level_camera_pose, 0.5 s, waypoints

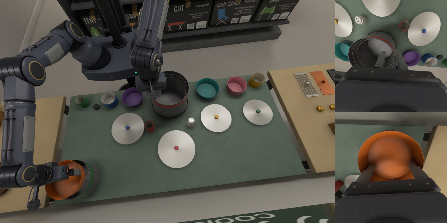R -449 684 11, 1 100 0, -98 1 -22, 101. L -83 595 340, 1 100 0, -99 1 -12, 30. Base. Camera 831, -4 92 40, 100 4 0
R388671253501600500402501478101 L479649335501600500401501488030 B500500500

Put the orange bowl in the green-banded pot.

R387680253500600500402500478104
